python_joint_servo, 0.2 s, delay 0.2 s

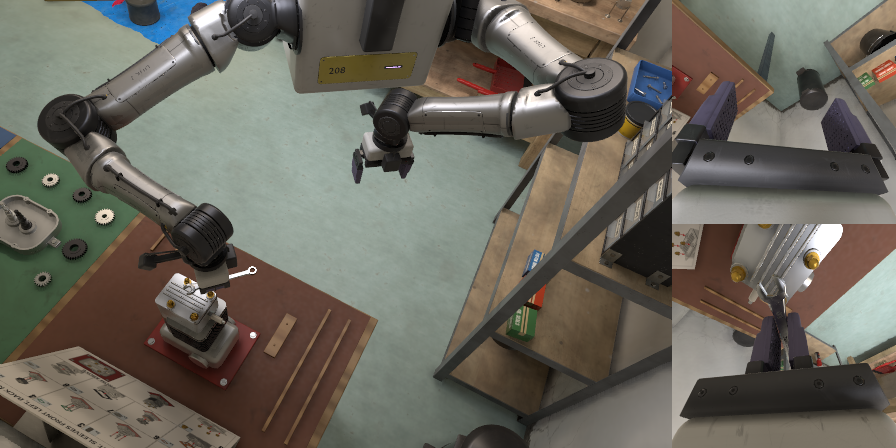R joints 45 65 -51 115 73 -95 -55, 438 -366 286, -1 -1 -100, -99 -13 1, 12. L joints 107 7 -116 138 -96 61 -52, 250 12 319, 0 0 -100, 0 100 0, 94. Torso joints 518. Base. Camera 877 -327 1164, -50 21 -84, 22 97 12
right.servo_j([0.782, 1.139, -0.882, 2.009, 1.275, -1.660, -0.955])
right.gripper.move(0.012)
left.servo_j([1.869, 0.124, -2.032, 2.409, -1.681, 1.071, -0.899])
left.gripper.move(0.094)
torso.move(0.518)
base.move(0.000, 0.000, 0.000)

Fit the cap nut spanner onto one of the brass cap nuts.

right.servo_j([0.824, 0.963, -0.868, 1.792, 1.188, -1.713, -0.488])
right.gripper.move(0.000)
left.servo_j([1.869, 0.124, -2.032, 2.410, -1.682, 1.070, -0.897])
